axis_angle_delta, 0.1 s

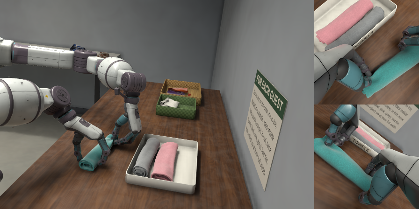R 763 -134 827, 5 -1 -100, 100 1 5, 63, tips 21 17 153, 30 100 155, 5 100 155. L 818 28 837, -59 0 -80, -78 26 57, 0, tips 22 -47 153, 30 -68 154, 6 -67 153. Base. Camera 1093 -1069 1402, -10 94 -33, 99 14 9

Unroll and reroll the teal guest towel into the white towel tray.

right position: -0.1 0.0 0.0; gripper: 6.3; thumb: 0.0 0.0 0.0; index: 0.0 0.0 0.0; middle: 0.0 0.0 0.0
left position: 0.0 0.0 0.0; rotation: -0.06 -0.98 0.21 1.2; gripper: 0.0; thumb: 0.0 -0.7 -0.3; index: -0.1 0.5 -0.2; middle: 0.0 -0.2 0.0
base: 0.0 0.0 0.0
